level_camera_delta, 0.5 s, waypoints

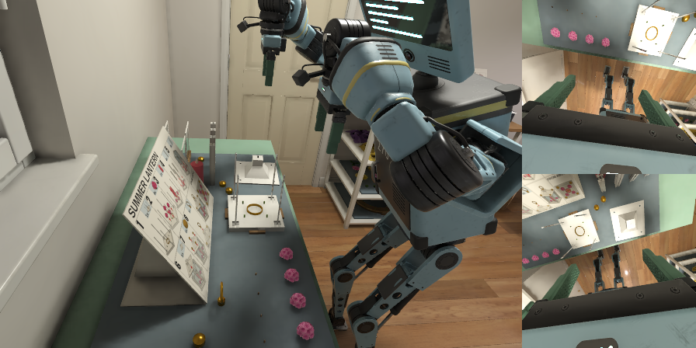R 39 232 974, 0 100 0, -6 0 100, 110. L 172 279 657, 0 100 0, -6 0 100, 110. Base. Camera 1514, 4 51 86, 100 -8 0

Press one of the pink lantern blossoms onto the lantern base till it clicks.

R499500499 L499500499500500500500 B570432657
